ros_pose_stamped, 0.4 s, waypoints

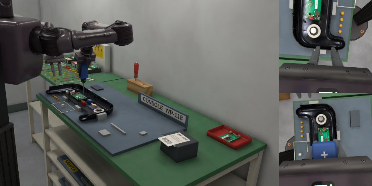R 452 -159 195, 24 35 -91, 83 -56 0, 42. L 506 43 131, -20 -28 -94, -81 58 0, 30. Base. Camera -1024 -943 664, 90 26 -34, 29 -95 4
right_pose: {position: {x: 0.4519, y: -0.1591, z: 0.1952}, orientation: {x: -0.863, y: -0.457, z: -0.192, w: 0.100}}
right_gripper: {position: 0.0418}
left_pose: {position: {x: 0.5061, y: 0.0428, z: 0.1306}, orientation: {x: 0.450, y: -0.876, z: 0.078, w: 0.154}}
left_gripper: {position: 0.0299}
base: {forward: 0.0000, left: 0.0000, turn_left: 0.000}

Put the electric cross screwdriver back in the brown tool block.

right_pose: {position: {x: 0.4556, y: -0.1633, z: 0.2386}, orientation: {x: -0.868, y: -0.447, z: -0.193, w: 0.099}}
right_gripper: {position: 0.0320}
left_pose: {position: {x: 0.5059, y: 0.0429, z: 0.1305}, orientation: {x: 0.450, y: -0.876, z: 0.079, w: 0.154}}
base: {forward: -0.0001, left: -0.0002, turn_left: 0.000}
